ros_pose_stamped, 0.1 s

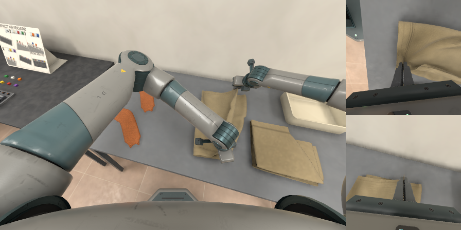R 756 -397 885, 58 -8 -81, -14 -99 0, 3. L 355 -235 850, 13 -29 -95, 99 10 11, 4. Base. Head 0 54. Camera 129 -4 1475, 58 0 -82, 0 -100 0
right_pose: {position: {x: 0.7561, y: -0.3965, z: 0.8847}, orientation: {x: 0.948, y: -0.070, z: 0.309, w: 0.021}}
right_gripper: {position: 0.0030}
left_pose: {position: {x: 0.3548, y: -0.2345, z: 0.8504}, orientation: {x: 0.668, y: 0.726, z: -0.063, w: 0.148}}
left_gripper: {position: 0.0041}
base: {forward: 0.0000, left: 0.0000, turn_left: 0.000}
head: {pan: -0.001, tilt: 0.951}

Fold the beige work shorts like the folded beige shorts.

right_pose: {position: {x: 0.7501, y: -0.4215, z: 0.8672}, orientation: {x: 0.948, y: -0.070, z: 0.309, w: 0.021}}
right_gripper: {position: 0.0048}
left_pose: {position: {x: 0.3507, y: -0.2504, z: 0.8434}, orientation: {x: 0.707, y: 0.688, z: -0.056, w: 0.154}}
left_gripper: {position: 0.0063}
head: {pan: 0.001, tilt: 0.948}
